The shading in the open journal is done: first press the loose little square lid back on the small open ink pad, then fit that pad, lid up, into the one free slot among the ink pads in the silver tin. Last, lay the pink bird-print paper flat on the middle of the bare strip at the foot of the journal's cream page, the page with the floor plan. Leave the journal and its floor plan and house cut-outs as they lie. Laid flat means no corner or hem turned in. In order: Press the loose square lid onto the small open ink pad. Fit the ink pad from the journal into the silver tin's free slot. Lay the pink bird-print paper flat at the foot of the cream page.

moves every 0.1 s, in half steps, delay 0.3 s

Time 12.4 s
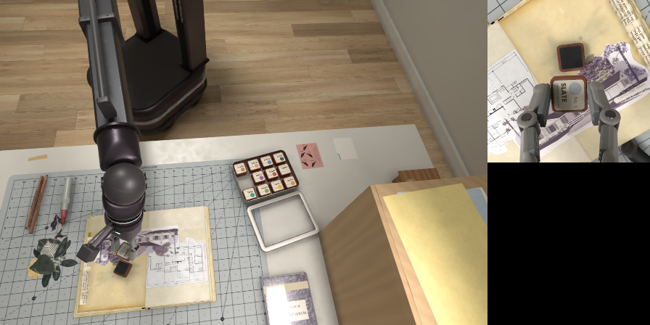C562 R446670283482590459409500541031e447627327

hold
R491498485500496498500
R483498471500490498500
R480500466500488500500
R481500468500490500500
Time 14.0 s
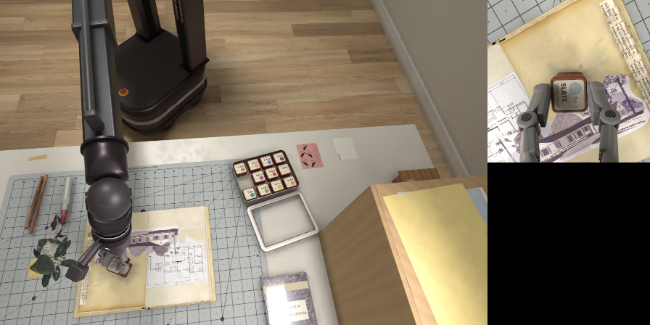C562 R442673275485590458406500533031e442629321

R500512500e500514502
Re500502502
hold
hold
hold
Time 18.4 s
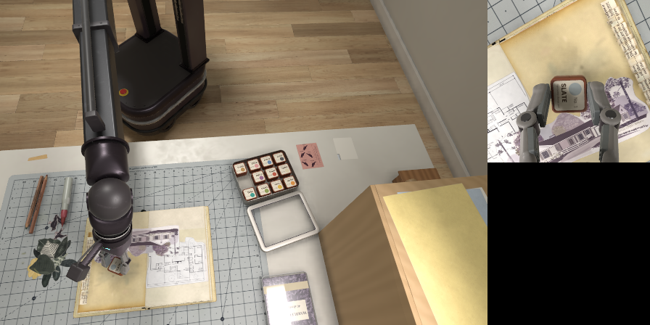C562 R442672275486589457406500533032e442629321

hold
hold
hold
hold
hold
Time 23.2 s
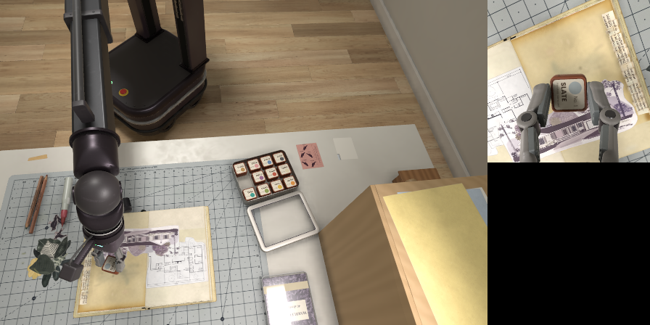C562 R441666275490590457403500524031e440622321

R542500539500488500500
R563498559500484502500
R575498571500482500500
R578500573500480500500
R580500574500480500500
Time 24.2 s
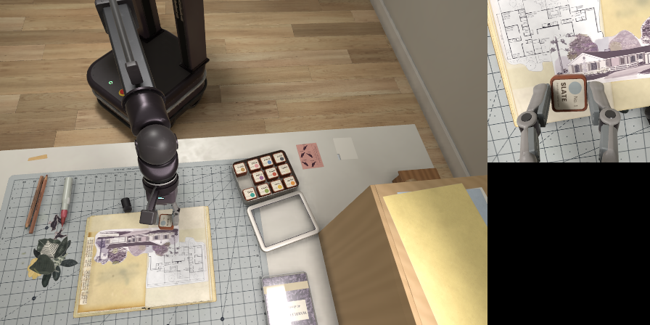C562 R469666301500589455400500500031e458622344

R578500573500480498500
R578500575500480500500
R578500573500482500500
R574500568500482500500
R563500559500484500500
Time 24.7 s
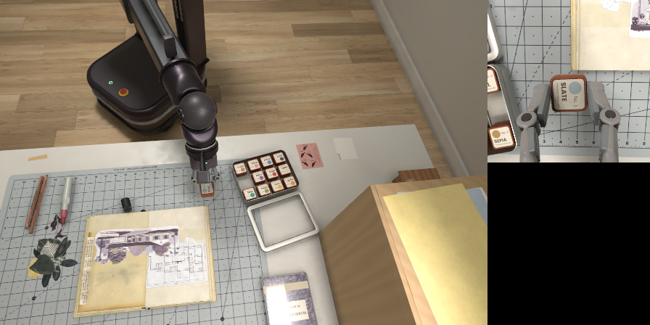C562 R490666321508589456402500481031e473622363

R552500548500486500500
R538500536502490499500
R520500519
R505500505500498500500
hold
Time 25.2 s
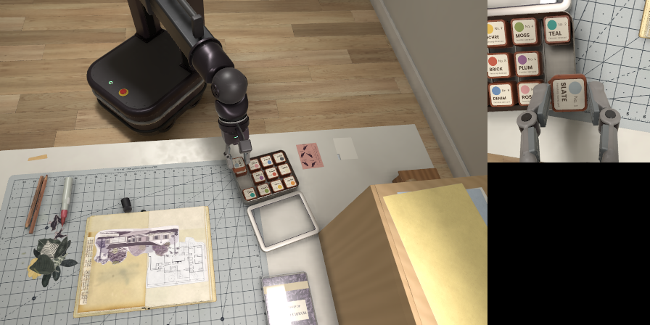C562 R507666337514589457406499467031e486622379

hold
R500500500
R500500498
R506500485500502500500
R512500470
R514500462500502500500
R513500466500504500500
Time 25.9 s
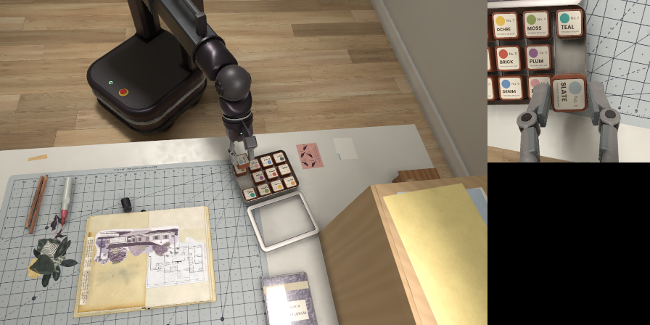C562 R509666339515589458406500465031e488622381

R507500479
hold
hold
hold
hold
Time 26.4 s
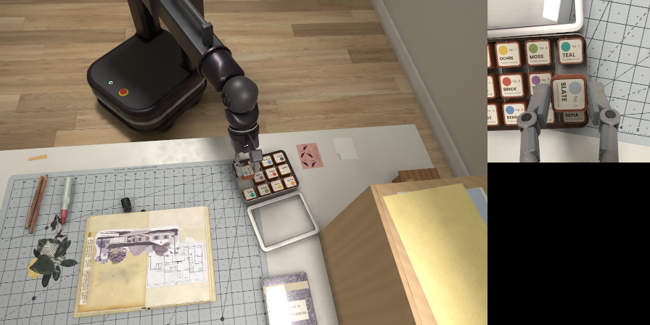C562 R512666331514589458405500468031e491622373

hold
R500510500e498510500
R500526500e498528500
R500542500e499540498
R500548500e499544498
R500544500e498546500
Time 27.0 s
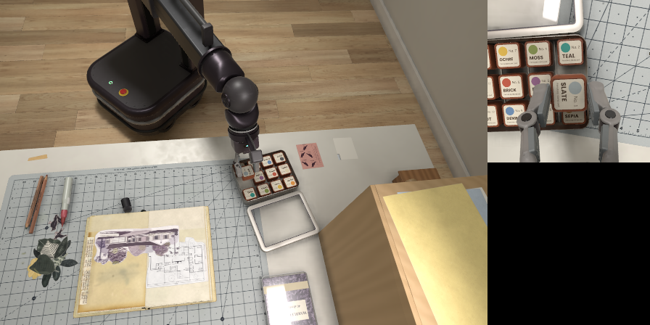C562 R512666331514589458405500468031e491623373

R500532500e498532500
hold
hold
hold
hold
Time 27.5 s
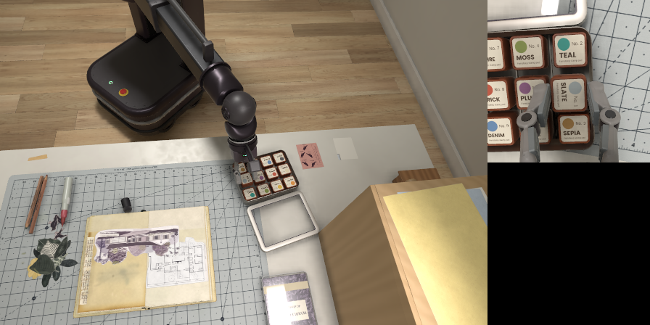C562 R512678331514589457405500468031e491634373

R500500500500500500510
R500500500500500500505
hold
hold
hold
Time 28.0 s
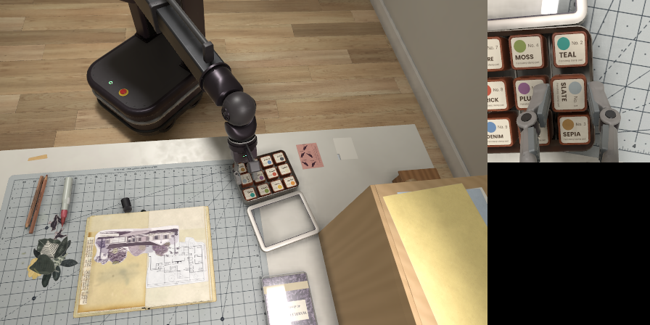C562 R512678331514589458405500468033e491634373

hold
R498496500
R498482500e498482500
R500466500e498468500
R500458500e500460500
R500464500e500464500
R500478500e500478500
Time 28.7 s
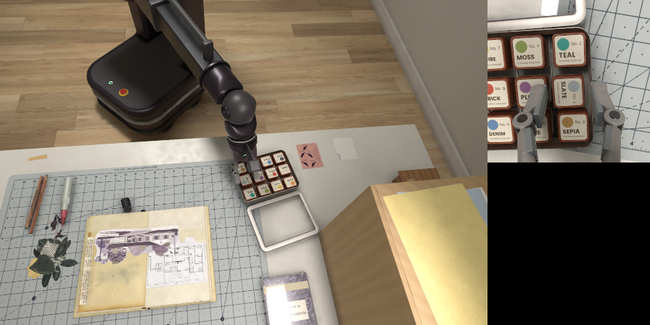C562 R512675331514589457405500468036e491633373

hold
hold
R504502501500500500464
R522500510500498500500
R544500521500496500500
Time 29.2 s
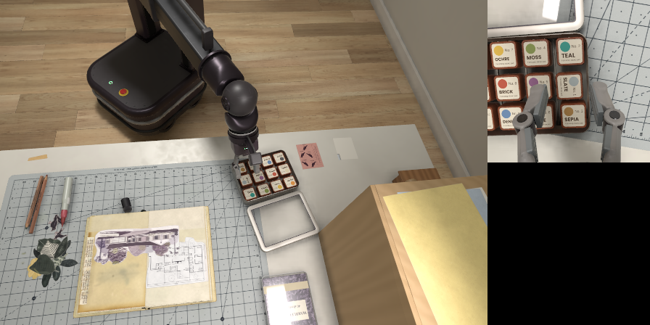C562 R512669331514589458405500468036e491625373

R566500531500494500500
R581500539500494500500
R587502540502494500500
R589502541502492500500
R587500540500492498500
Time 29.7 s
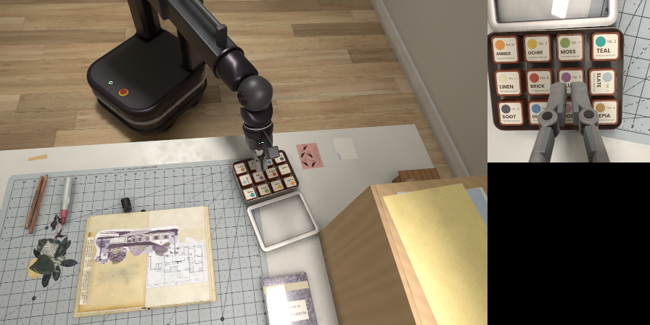C562 R523669336515589458406500465000e499625377

R586500542500492498500
R586500542500492500500
R585500540500494500500
R564500531500496500500
R546500522500496498500
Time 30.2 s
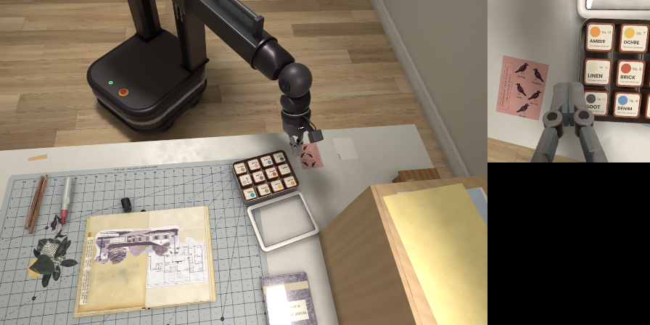C562 R547669348518590460409500458000e519625386

R522500510
hold
R500500500500500500500
hold
R500502500
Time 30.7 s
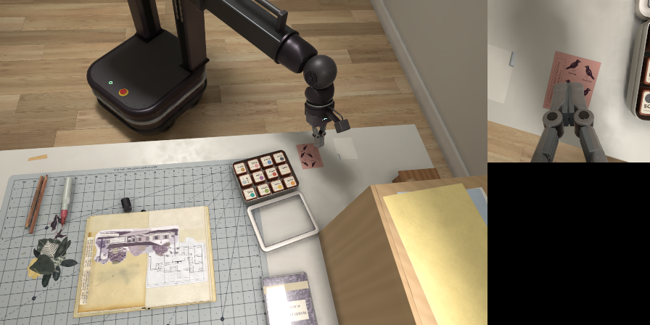C562 R560669354520590461410500455000e532625391

R498510500e500510500
R498526500e500526500
R500542500e500538498
R500554500e503546497
R500558500e503546495
R500556500e503544495
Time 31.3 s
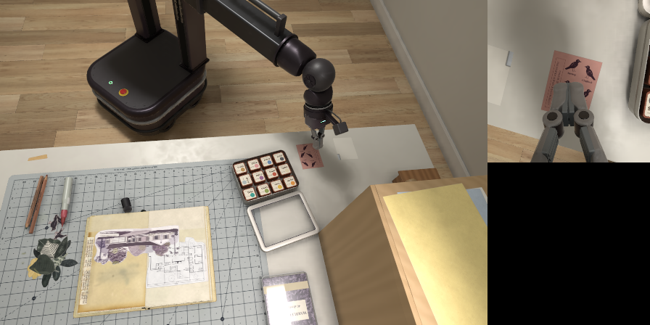C562 R560673354520590461410500455000e532628392

R500550500e500544498
R500538500e497540503
hold
hold
R503504495
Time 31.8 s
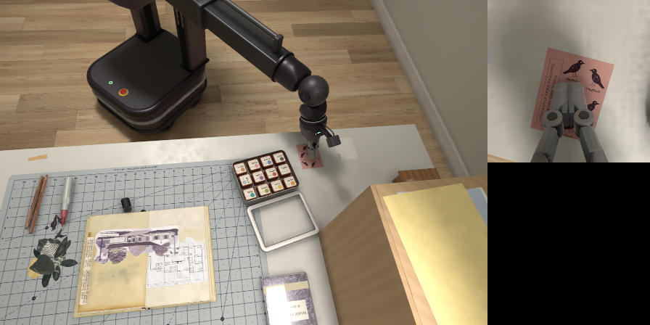C562 R560685354519590462410500455000e533641391

hold
R501502496
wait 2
R499502506
R496502516
R493502529
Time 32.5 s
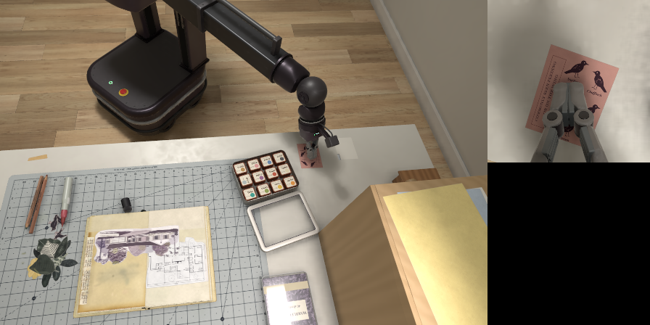C562 R560686354520590461410500455000e532643392

R491502537
R490502541
R490502541
R490502539
R490502539
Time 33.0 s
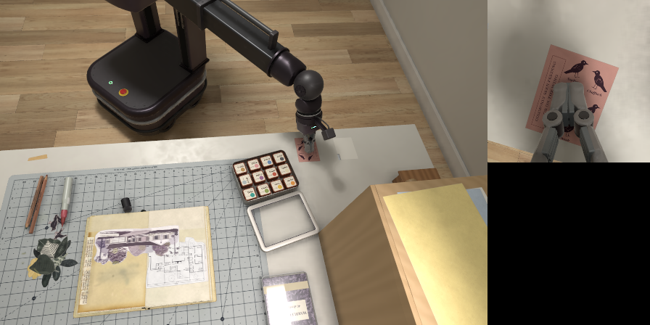C562 R558687361520590460411500455000e531643397

R494502532
R497502522
R497502512
hold
hold
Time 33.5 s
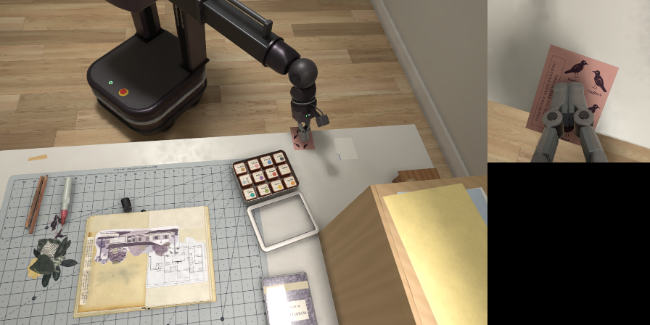C562 R556687370520589460411500455000e528643406

hold
R500498500
R500488500e500486500
R500476498e500476500
R500474500e500476500
hold
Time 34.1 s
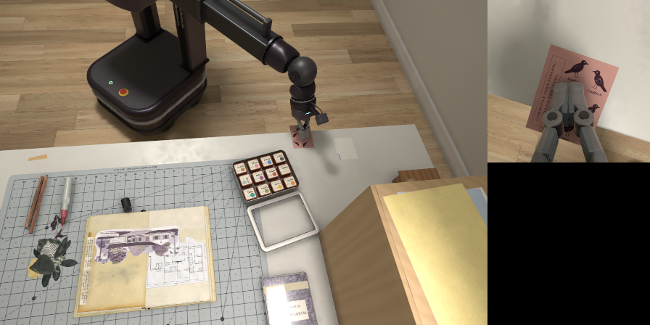C562 R555686371520590460411500455000e527643408

hold
hold
hold
R498498500498502500540
R500498500499512496540
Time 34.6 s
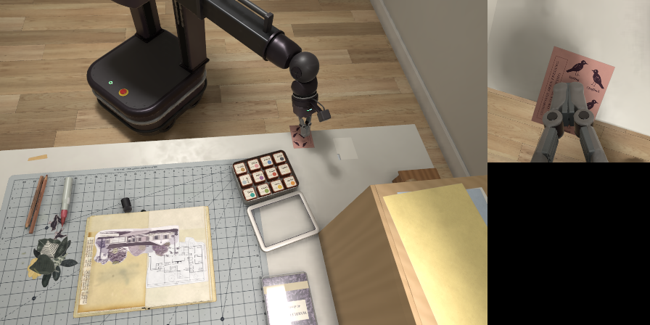C562 R556683371520590461410500455000e527639407

R501496502498522491540
R503492505495534486540
R502490507494542484540
R503490505494544484540
R503490505494544484528
R503490505494544482500
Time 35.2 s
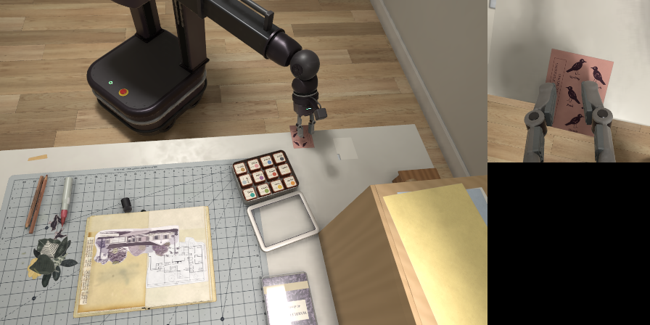C562 R556682371519588456405505470029e528639410

R503490505492542482500
R503488505492544482500
R502488507492544482500
R502488507492542482500
R501488504490542483500
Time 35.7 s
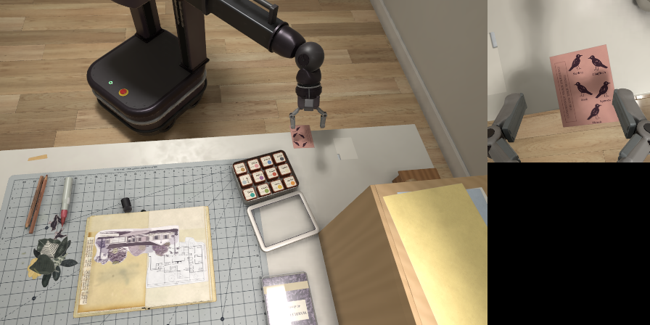C562 R556679373512582445403520509070e531639416

R501488504488542483500
R502488507488542481500
R502486507488542481500
R503486505488542483500
R503486505488542483500
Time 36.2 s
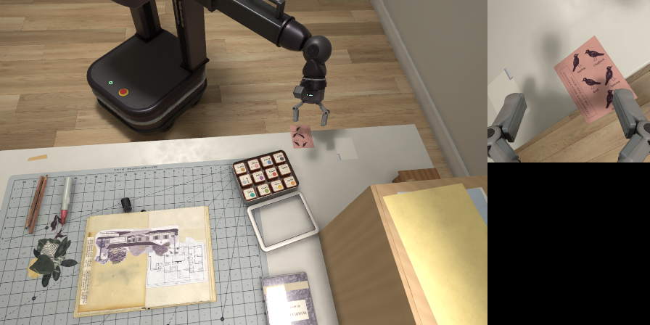C562 R557676374501576435418538543070e536639422

R503488505486540482500
R500486506484538482500
R500484506484540482500
R503486505484538483500
R503486505484538483500
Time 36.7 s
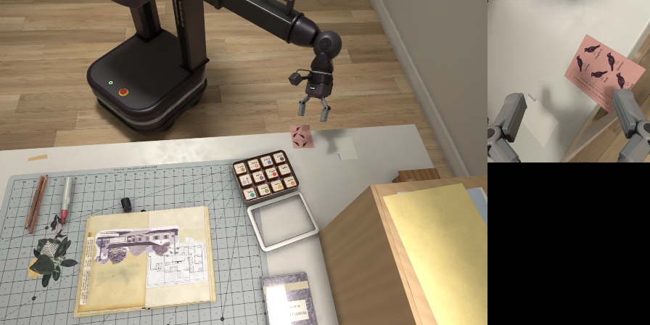C562 R558672376488569429448556564070e543639426

R500484506482538483500
R500484506482538483500
R502484507481538485500
R503484505479536484500
R502484507479536484500
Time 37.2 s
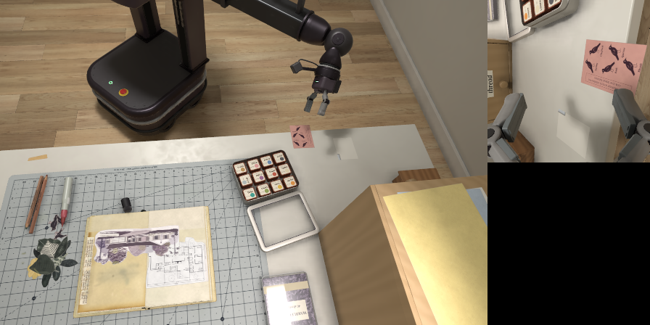C562 R558669377474562426479571567070e551639428

R500484506479536486500
R500484506480532489500
R503486505482528489500
R501490504484522492500
R501492502487516493500
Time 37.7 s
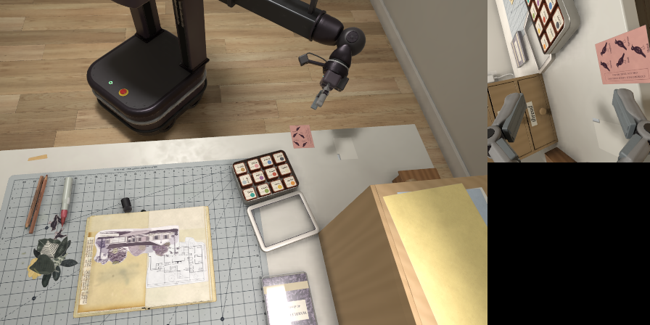C562 R559665379457553427512583554070e559639429

R500494502495510497500
hold
hold
hold
R500504500
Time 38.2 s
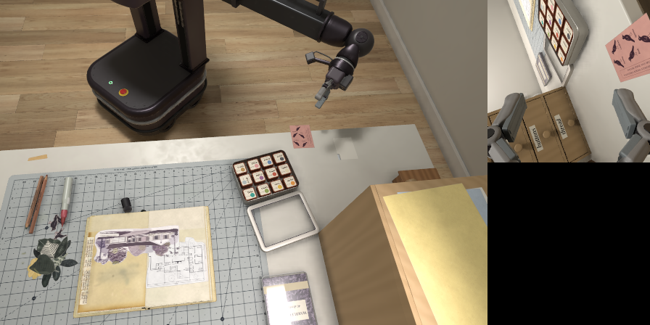C562 R559662380446547430529588537070e564639428

R500514500e498514500
R500530500e498530500
R499546498e498540500
R500556498e497546497
R500556500e498546500
R500552502e498544500
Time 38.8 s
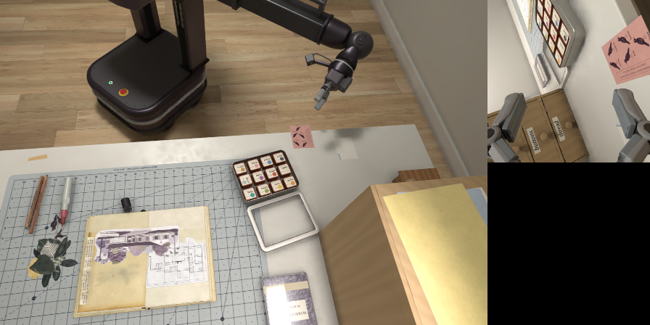C562 R559664381445547431529588537070e564642428

R500550500e498544500
R500550500e498544500
R500548500e500544500
R498540500e500544502
R500524500e501530502
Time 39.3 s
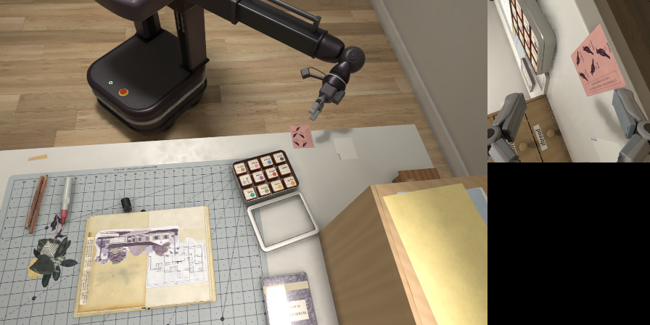C562 R559678380446548431530588538070e564654428

hold
hold
hold
hold
R498500500500500500460
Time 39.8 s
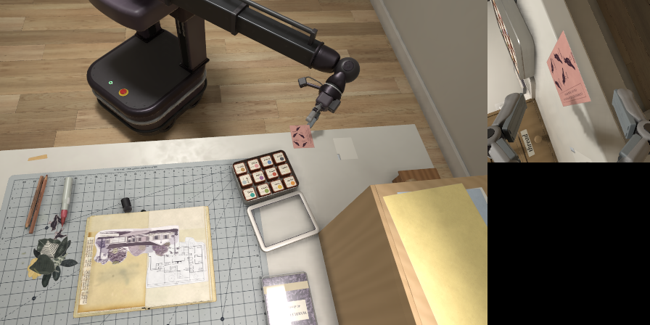C562 R559686380445547431529588537070e564663428

R498500500500500500460
R500500500500500500460
R500500500500500500460
R500500500500500500460
R500500500500500500460
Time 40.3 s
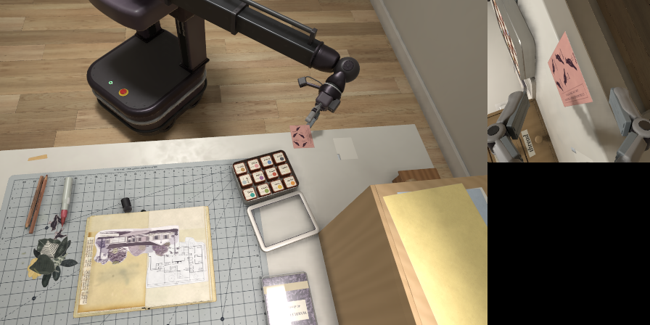C562 R559686380445547431529588537062e564663428

R500500500500500500471
hold
hold
hold
hold
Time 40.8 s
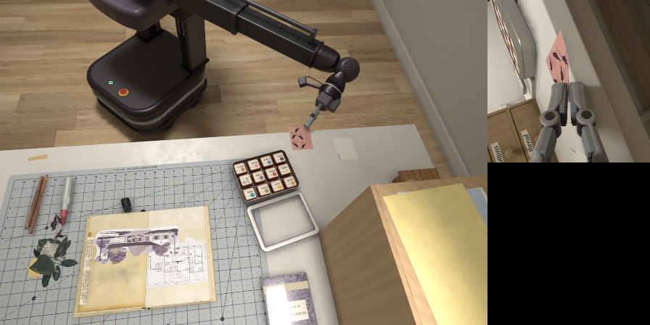C562 R559686381445547431529588537002e564663428

hold
R500494500
R500482500e500484500
R498472500e500472500
R498470500e498470500
R500480498e500480500
hold
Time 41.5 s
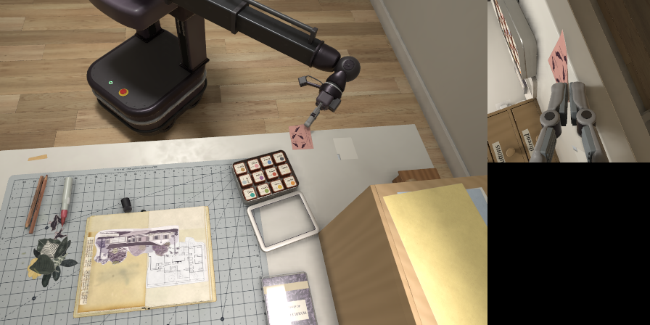C562 R559685381445547431529588537002e564662428

hold
hold
hold
R489474495485492509500
R478452488475484518500
R464448479473474518500
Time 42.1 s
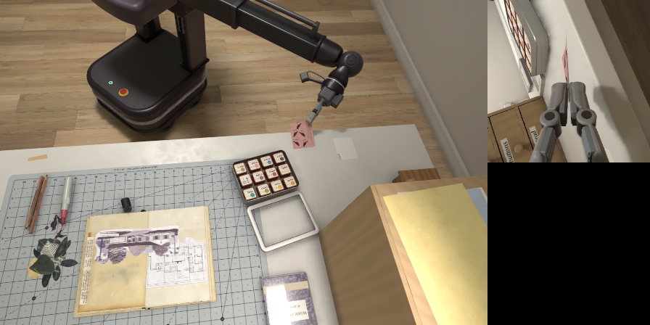C562 R559680380445547431529588537002e564657428

R454456470476466514500
R443466465481462510500
R439476462486458505500
R437486457491456502500
R435490457496456501500
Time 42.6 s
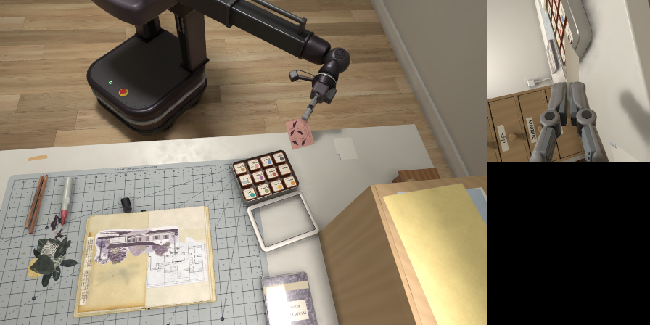C562 R554672377452530417515596525002e553658432

R433496454498456501500
R431498454500456500500
R426500450500454500500
R426500450500454500500
R426500448500456500500
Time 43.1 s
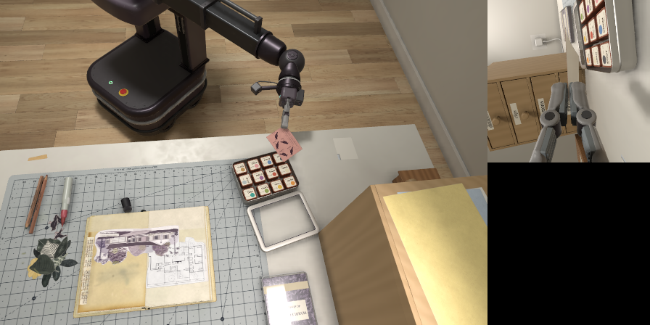C562 R535667364491520402502598520002e520658428

R428500449500460500500
R438500458500468500500
R451498467500474500500
R463498474498480500500
R470498478500486500500
